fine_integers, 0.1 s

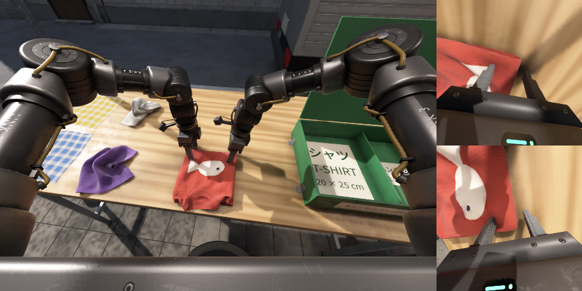R 503 -47 833, -7 22 -97, 99 -12 -10, 59. L 522 105 833, -11 -5 -99, 98 -14 -10, 61. Base. Head 0 52. Camera 125 0 1371, 61 0 -79, 0 -100 0
50350,-4740,83268,-21967,-19276,-1343,5921,52178,10472,83284,-23383,-20386,1848,6067,0,0,0,-3,9083

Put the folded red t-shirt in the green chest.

50367,-4639,83050,-21966,-19283,-1346,5921,52095,10472,82966,-23384,-20384,1846,6067,-2,0,-2,-11,9083
